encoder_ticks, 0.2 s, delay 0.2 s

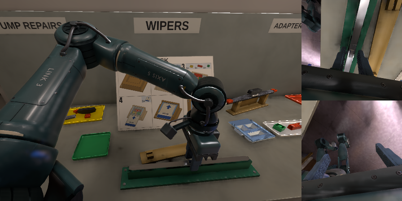R joints 10 132 22 115 -38 97 -147, 285 -304 260, 0 0 -100, 0 -100 0, 110. L joints 122 28 -114 115 -67 73 -154, 372 85 56, -1 1 -100, 79 62 0, 28. Torso joints 250. Base. Head 33 29. Camera 106 49 384, 73 48 -49, 54 -84 0
2164,3546,2298,3359,1613,3149,379,110,3433,2372,755,3361,1286,2881,292,28,250,0,0,2048,2423,2379

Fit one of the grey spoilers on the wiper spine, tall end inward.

2165,3546,2299,3359,1613,3149,379,110,3445,2381,766,3359,1301,2898,287,30,250,0,0,2048,2423,2379
